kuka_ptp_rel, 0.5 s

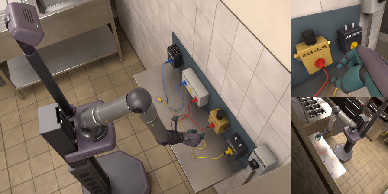R joints 26 50 2 116 -23 -49 57, 585 -125 155, 57 43 -70, 71 -69 15, 12, tips 15 28 124, 15 66 125, 6 43 74, -10 40 65, -21 39 60. Torso joints 832. Base. Camera 240 -713 1541, 8 54 -84, 96 -27 -9

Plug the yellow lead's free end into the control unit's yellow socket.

PTP_REL {A1 -3.29, A2 -1.70, A3 1.37, A4 2.31, A5 -16.34, A6 -0.05, A7 -0.46}
GRIP(12.0)
SET_torso({t1 -0.9})
